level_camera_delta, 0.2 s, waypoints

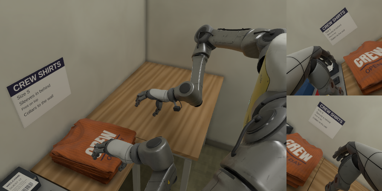R 13 642 823, -41 90 16, -83 -44 35, 79, tips 11 4 134, 25 99 136, 7 99 135, -11 99 131. L -123 642 520, -40 90 16, 83 44 -34, 81, tips 11 -2 134, 25 -100 136, 6 -100 135, -12 -100 131. Base. Camera 854, 0 56 83, 100 0 0

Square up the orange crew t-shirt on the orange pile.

R529494526501500499519t498489500i500510500m500511500r500511500 L501495471500500500518t498511499i500491500m500489500r500490500 B500500500
